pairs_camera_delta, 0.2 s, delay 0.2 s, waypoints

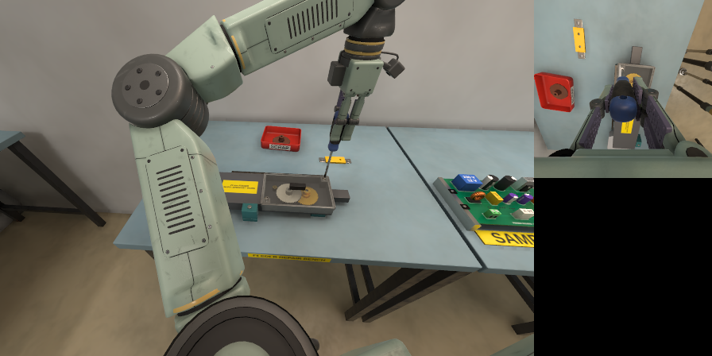R 168 -116 455, 0 71 71, 2 71 -71, 31. Base. Head -17 45. Camera 458, 0 -71 -71

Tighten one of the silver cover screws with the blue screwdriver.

position x=+2 y=+0 z=+0 rotation rx=-0.1 ry=-37.9 rz=-37.9 grip=-30 | base forward=+0 left=+1 turn_left=+0.0 | head pan=+0.4 tilt=-0.5
